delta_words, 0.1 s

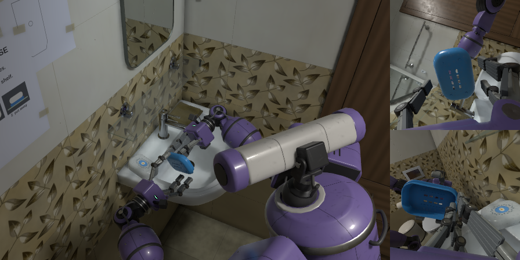R -28 987 1011, -65 25 -72, -55 49 67, 0. L -22 969 944, 63 -27 73, 54 82 -16, 108. Camera 1960, 3 64 76, 100 -5 0

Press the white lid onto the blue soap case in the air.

R right 0 L right 5 up 2 away 6 tipaway 0 open 1
